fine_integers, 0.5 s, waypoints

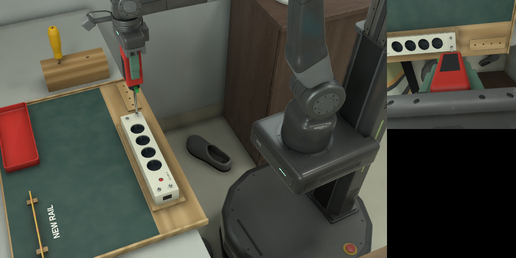R 516 -170 216, 1 0 -100, -7 -100 0, 42. Camera 789 701 910, -32 -63 -71, -89 45 0
51606,-17001,21603,31389,-1144,145,4191

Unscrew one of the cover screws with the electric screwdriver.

51871,-17010,23278,31385,-1136,38,3170
